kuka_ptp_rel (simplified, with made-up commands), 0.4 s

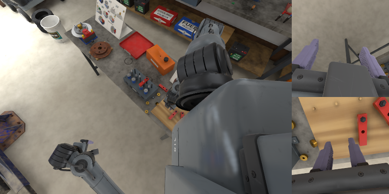R joints -44 63 -39 108 -4 -37 22, 18 -366 99, 0 0 -100, -77 64 0, 36. L joints 18 -7 -37 86 21 -106 17, 463 -7 302, 0 0 -100, 0 -100 0, 94. Torso joints 773. Base. Head -85 68. Camera 165 -57 1021, 3 -37 -93, -100 -9 0

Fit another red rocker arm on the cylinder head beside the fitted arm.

R: PTP_REL {A1 1.13, A2 -9.36, A3 -5.51, A4 -7.25, A5 7.90, A6 0.98, A7 -9.48}
